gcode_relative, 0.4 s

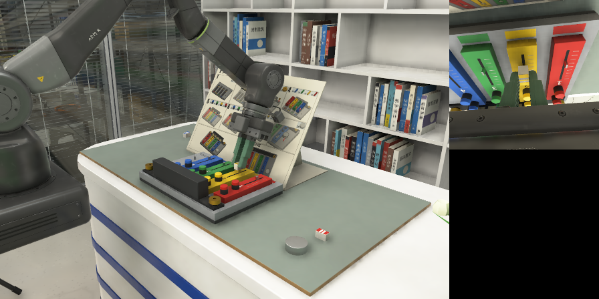R 541 -191 82, -41 0 -91, -1 -100 1, 13. Base. Camera -120 -880 465, 62 70 -34, 75 -67 -1

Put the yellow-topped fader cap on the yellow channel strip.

G91 G1 X0.7 Y-0.2 Z-10.4 A0.0 B0.0 C0.0 S0.0
